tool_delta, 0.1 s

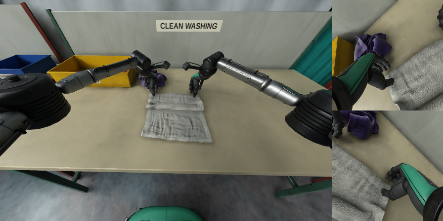R 155 385 514, -4 99 -16, -8 16 98, 33, tips 15 23 124, 21 71 125, 4 71 125, -12 72 122, -28 73 109. L -69 386 525, 4 99 -16, -9 -16 -98, 32, tips 15 -23 124, 21 -71 126, 4 -71 126, -12 -71 122, -28 -73 110. Base. Head 0 34. Camera 1232, 0 72 70, 100 0 0

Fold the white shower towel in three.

R500501506499501500501t500499500i500500500m500500500r500500500l500500500 L499499506501500500501t500500500i500499500m500500500r500500500l500500500 B500500500
